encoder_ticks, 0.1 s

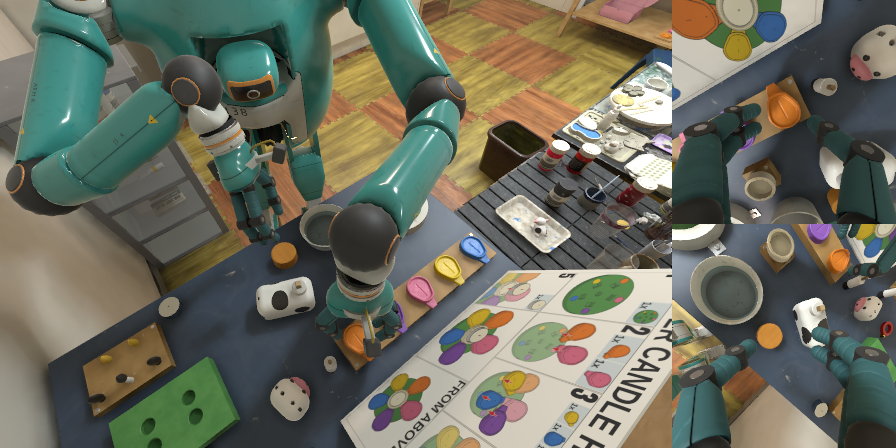R joints 68 33 -47 126 52 -104 101, 410 -10 133, 35 21 -91, 92 -27 29, 61, tips 0 -40 146, 12 38 147, -12 38 147. L joints 78 28 -45 66 57 -93 127, 609 92 65, 14 -4 -99, -13 -99 2, 51, tips 0 35 145, 12 -33 147, -12 -33 147. Torso joints 462. Base. Camera 732 45 568, -55 10 -83, 23 97 -4
2825,2423,1512,3481,2635,865,3192,61,0,-40,146,12,38,147,-12,38,147,2931,2365,1536,2801,2695,995,3489,51,0,35,145,12,-33,147,-12,-33,147,462,0,0,2048

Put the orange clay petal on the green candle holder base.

2826,2421,1511,3481,2635,864,3193,61,0,-39,145,12,39,147,-12,39,146,2982,2306,1527,2628,2729,968,3407,51,0,34,146,12,-33,147,-12,-33,147,462,0,0,2048
